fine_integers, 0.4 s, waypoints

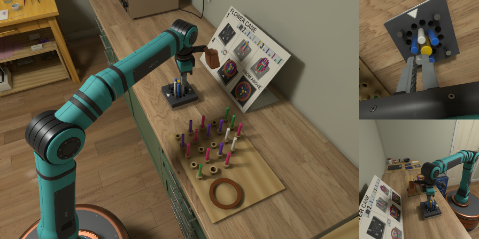R 660 446 115, 0 0 -100, 0 100 0, 11. Camera 444 -363 861, 15 62 -77, 97 -24 0
65995,44571,11520,-6,31408,4,1068

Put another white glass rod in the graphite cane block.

66116,44385,11892,-6,31419,-8,2768
